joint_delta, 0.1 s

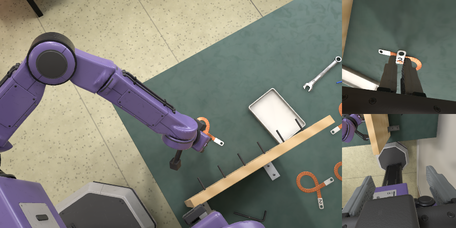R joints 165 27 54 80 94 143 167, 392 -162 550, 0 0 -100, 0 -100 0, 94. L joints 113 14 48 94 80 50 -97, 553 33 75, 31 -10 -94, -28 94 -20, 13. Torso joints 749. Camera 377 -80 1094, 14 21 -97, 82 -58 -1

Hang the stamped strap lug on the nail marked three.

R501501500501500500500500 L504610570534584480512487
